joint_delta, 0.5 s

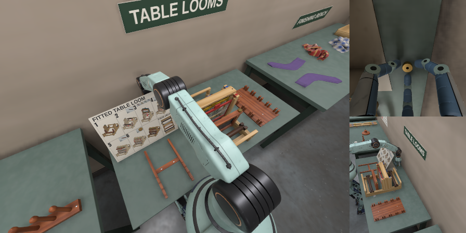R joints 0 69 48 0 56 31, 655 6 19, 0 1 -100, 86 -51 0, 35, tips 0 -25 147, 22 13 147, -22 13 146. Torso joints 278. Base. Head -31 54. Camera 35 172 778, 50 -30 -81, -52 -86 0

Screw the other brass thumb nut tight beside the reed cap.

R500503499500497500490t500506500i495498500m505498500 B500500500
